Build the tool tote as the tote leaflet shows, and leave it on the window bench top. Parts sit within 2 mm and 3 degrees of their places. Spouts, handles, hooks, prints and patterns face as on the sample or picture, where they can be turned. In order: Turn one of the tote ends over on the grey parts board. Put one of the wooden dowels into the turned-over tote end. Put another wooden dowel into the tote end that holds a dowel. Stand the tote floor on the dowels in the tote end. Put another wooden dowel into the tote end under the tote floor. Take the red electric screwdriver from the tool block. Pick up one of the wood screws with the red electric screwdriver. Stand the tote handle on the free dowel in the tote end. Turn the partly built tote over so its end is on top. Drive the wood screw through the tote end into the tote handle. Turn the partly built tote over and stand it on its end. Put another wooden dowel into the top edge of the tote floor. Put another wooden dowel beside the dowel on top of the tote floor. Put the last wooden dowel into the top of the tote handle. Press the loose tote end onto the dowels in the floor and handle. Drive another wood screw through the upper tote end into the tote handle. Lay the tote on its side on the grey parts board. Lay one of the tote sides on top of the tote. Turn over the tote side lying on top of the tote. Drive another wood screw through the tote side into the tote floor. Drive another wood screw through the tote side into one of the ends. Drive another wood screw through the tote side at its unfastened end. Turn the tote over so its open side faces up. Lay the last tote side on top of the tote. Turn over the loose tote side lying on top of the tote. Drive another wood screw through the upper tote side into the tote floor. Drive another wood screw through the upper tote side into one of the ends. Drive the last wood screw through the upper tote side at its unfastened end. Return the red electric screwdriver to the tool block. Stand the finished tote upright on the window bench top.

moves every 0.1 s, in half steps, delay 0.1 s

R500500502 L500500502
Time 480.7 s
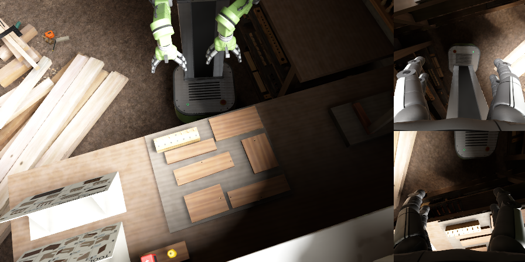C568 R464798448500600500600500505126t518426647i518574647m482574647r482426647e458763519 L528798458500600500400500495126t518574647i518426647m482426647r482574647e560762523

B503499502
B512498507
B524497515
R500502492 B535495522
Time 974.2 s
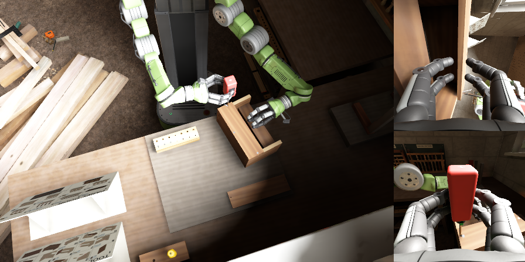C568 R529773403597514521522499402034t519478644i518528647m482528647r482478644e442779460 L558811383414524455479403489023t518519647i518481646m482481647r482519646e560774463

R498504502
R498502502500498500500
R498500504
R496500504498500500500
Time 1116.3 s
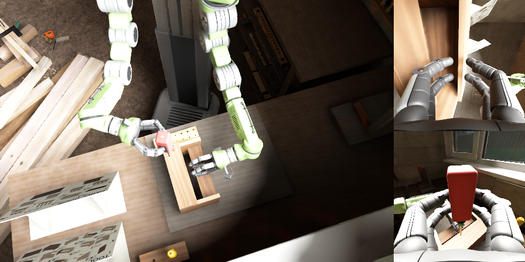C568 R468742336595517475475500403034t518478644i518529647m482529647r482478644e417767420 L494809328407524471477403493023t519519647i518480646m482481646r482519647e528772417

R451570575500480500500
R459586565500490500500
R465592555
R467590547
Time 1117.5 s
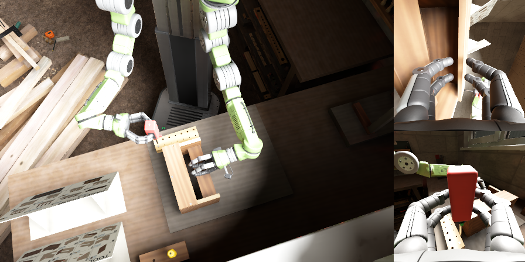C568 R451781362598516487487500401034t518478644i518529647m482529647r482478644e412783443 L493809328407524471477403493023t519519647i518480646m482481646r482519647e528772417

R494522512
R494514508
hold
R500500504
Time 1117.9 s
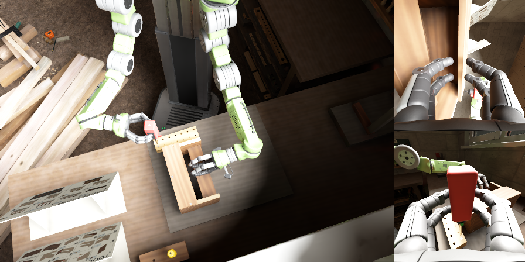C568 R449787364598516487487500401034t518478644i518529647m482529647r482478644e412785445 L493809328407524471477403493023t519519647i518480646m482481646r482519647e528772417

hold
R500498502
hold
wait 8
R500504502
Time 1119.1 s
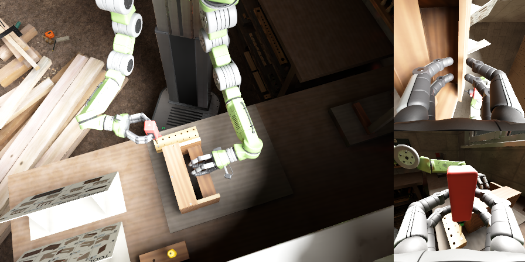C568 R450787364598516487487500401034t518478644i518529647m482529647r482478644e412785445 L493809328407524471477403493023t519519647i518480646m482481646r482519647e528772417

R500508502
R500514500
R500520500
R502520502
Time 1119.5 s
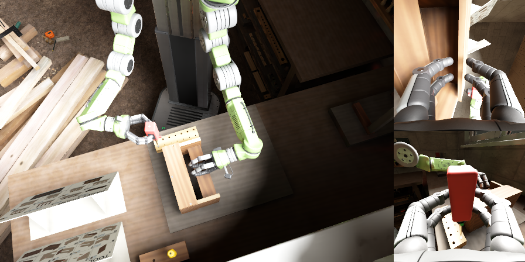C568 R450790363598516487487500401034t518478644i518529647m482529647r482478644e413785445 L493809328407524471477403493023t519519647i518480646m482481646r482519647e528772417

R502516502r500548469
R500512502
R498512502
R498510502
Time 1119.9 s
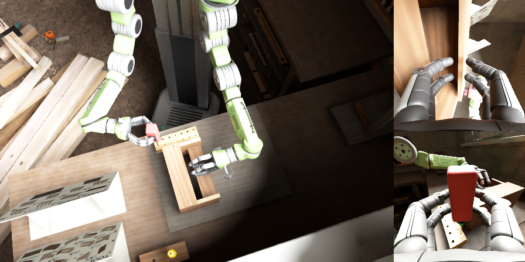C568 R450793363598516487487500401034t518478644i518529647m482529647r482478644e413786445 L493809328407524471477403493023t519519647i518480646m482481646r482519647e528772417

R500510502
R500508502
R500510504
hold
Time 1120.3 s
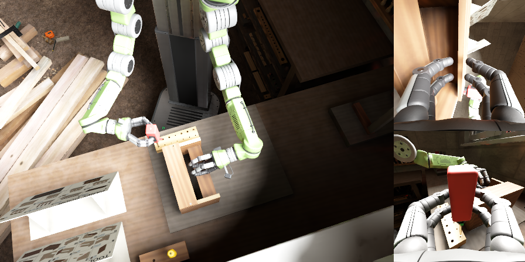C568 R450794363598515487487499401034t519478644i518529647m482529647r482478644e413786444 L493809329407524471477403493023t519519647i518480646m482481646r482519647e528772417

hold
hold
hold
hold
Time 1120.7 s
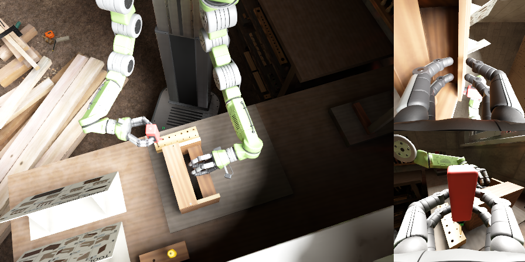C568 R450794363598515487487499401034t519478644i518529647m482529647r482478644e412786444 L493809329407524471477403493023t519519647i518480646m482481646r482519647e528772417

hold
hold
R500502504
R500494504
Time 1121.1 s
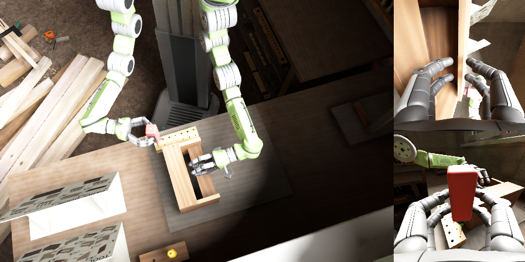C568 R450794363598515487487499401034t519478644i518529647m482529647r482478644e412786444 L493809329407524471477403493023t519519647i518480646m482481646r482519647e528772417

R500478504
R500460502
R500448504
R502446504
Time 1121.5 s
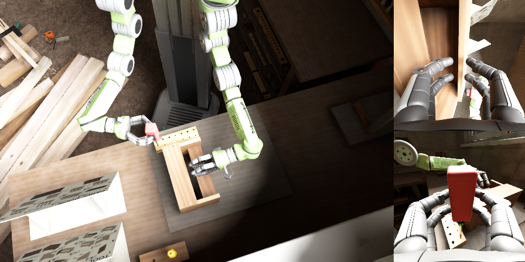C568 R450789363598516487487500401034t518478644i518529647m482529647r482478644e413785445 L493809328407524471477403493023t519519647i518480646m482481646r482519647e528772417

R504442502
R510436500
R524424496
R540414493e506488478
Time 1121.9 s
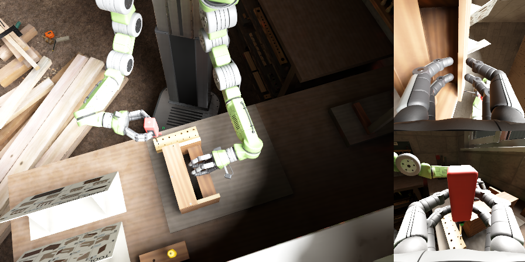C568 R451777363598516487487500401034t518478644i518529647m482529647r482478644e413783443 L493809328407524471477403493023t519519647i518480646m482481646r482519647e528772417

R552410487
R558420481498500498500
R556444477
R548474477
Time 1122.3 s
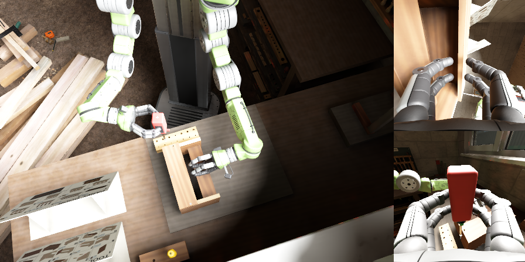C568 R463760359598516487487499401034t518478644i518529647m482529647r482478644e414779438 L494809328407524471477403493023t519519647i518480646m482481646r482519647e528773418

R532494483
R516504490498500500500
hold
hold
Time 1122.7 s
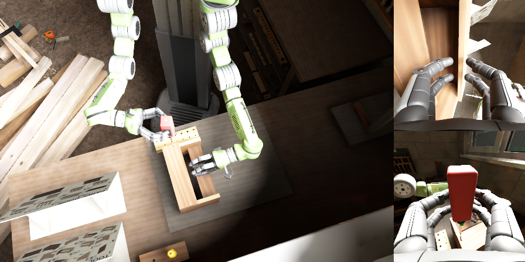C568 R469759355598516488488499401034t518478644i518529647m482529647r482478644e417778434 L494809328407524471477403493023t519519647i518480646m482481646r482519647e528773418

hold
hold
hold
hold
hold
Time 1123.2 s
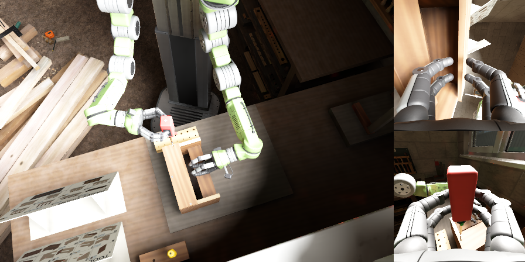C568 R469759355598516487487499401034t518478644i518529647m482529647r482478644e417778434 L494809328407524471477403493023t519519647i518480646m482481646r482519647e528773418

hold
hold
R500500504
hold
R500500502
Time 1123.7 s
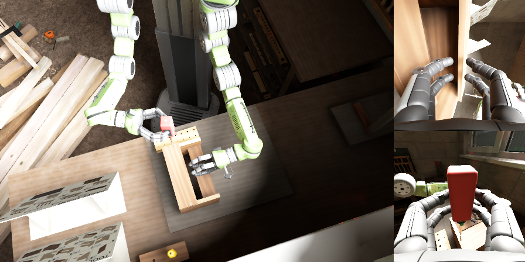C568 R469759355598516487487499401034t518478644i518529647m482529647r482478644e417778434 L494809328407524471477403493023t519519647i518480646m482481646r482519647e528773418

R498502502i499445465m499445466r499548468
R498504504
R500506504
R500508504
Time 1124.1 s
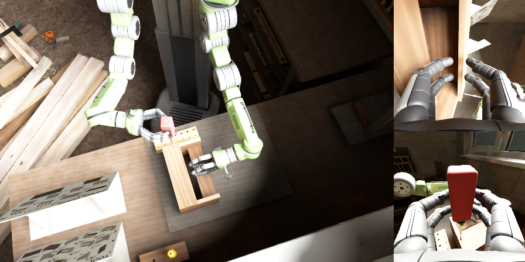C568 R469760355598516487487499401034t518478644i518529647m482529647r482478644e417778435 L494809328407524471477403493023t519519647i518480646m482481646r482519647e528773418

R500508502
R498506502
R498504502
hold
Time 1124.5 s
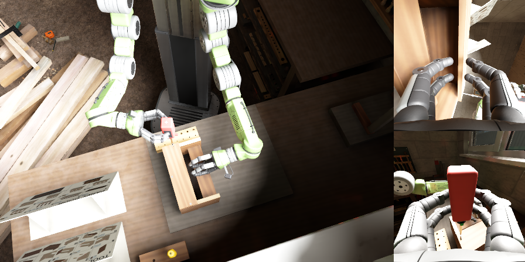C568 R469762355598516487487499401034t518478644i518529647m482529647r482478644e417779435 L494809328407524471477403493023t519519647i518480646m482481646r482519647e528773418

hold
hold
hold
hold
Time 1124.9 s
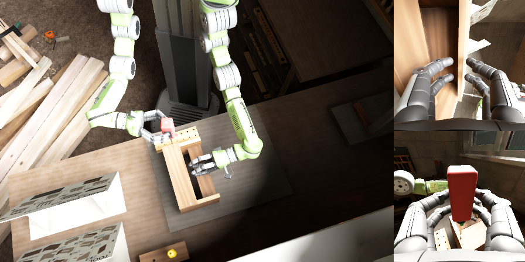C568 R469763355598516487487499401034t518478644i518529647m482529647r482478644e417779435 L494809328407524471477403493023t519519647i518480646m482481646r482519647e528773418

hold
hold
R500498504
R500500504
R500502504
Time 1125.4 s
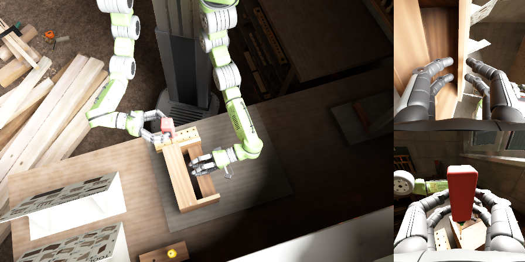C568 R469763355598516487487499401034t518478644i518529647m482529647r482478644e417779435 L494809328407524471477403493023t519519647i518480646m482481646r482519647e528773418

R498504504
R498506504
R498506504
R500506504
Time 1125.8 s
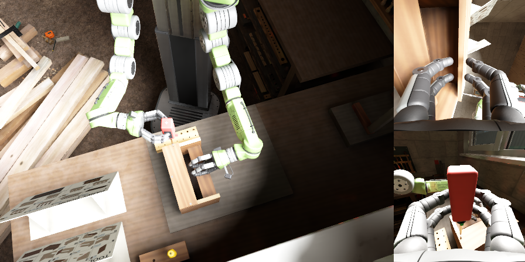C568 R469764355598516487487499401034t518478644i518529647m482529647r482478644e417779436 L494809328407524471477403493023t519519647i518480646m482481646r482519647e528773418

R500508502
hold
hold
hold
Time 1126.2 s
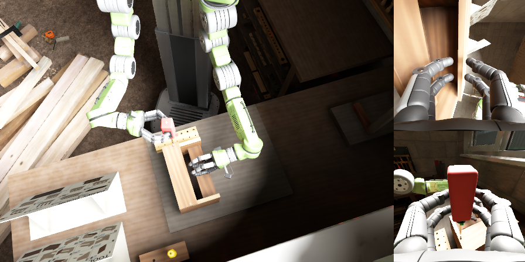C568 R469764356598515487487498401034t518478644i518529647m482529647r482478644e417780436 L494809329407524471477403493023t519519647i518480646m482481646r482519647e528773418

R498506502
R498504502
R496502502
R496500502
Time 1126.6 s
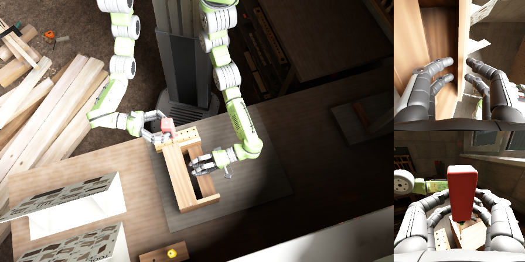C568 R469764355598515487487498401034t518478644i518529647m482529647r482478644e417780436 L494809328407524471477403493023t519519647i518480646m482481646r482519647e528773417

R496498502
hold
R498500502
R498504504
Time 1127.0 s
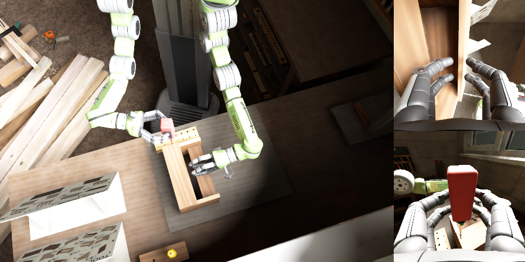C568 R469764355598515487487499401034t518478644i518529647m482529647r482478644e417779435 L494809328407524471477403493023t519519647i518480646m482481646r482519647e528773418

R498506504
R500508502
hold
hold
